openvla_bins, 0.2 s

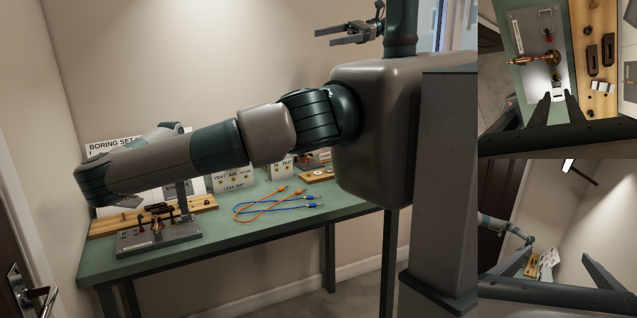R 316 -447 1167, -98 21 -8, -18 -55 81, 128. L -185 163 1067, 10 94 32, -31 -28 91, 35. Base. Camera 546, -10 -94 -32

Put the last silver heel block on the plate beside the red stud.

128 128 128 128 128 128 255 124 114 130 129 149 145 69 128 128 128
